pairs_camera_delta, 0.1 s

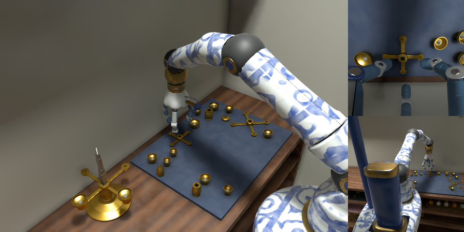R 13 28 1149, 3 80 60, -94 22 -25, 56, tips 0 -36 147, 31 18 147, -31 18 146. Base. Camera 802, -3 -80 -60

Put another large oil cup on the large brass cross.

position x=+0 y=+0 z=+0 grip=+1 index index_x=+0 index_y=+0 index_z=+0 middle middle_x=+0 middle_y=+0 middle_z=+0 | base forward=+0 left=-44 turn_left=+0.0
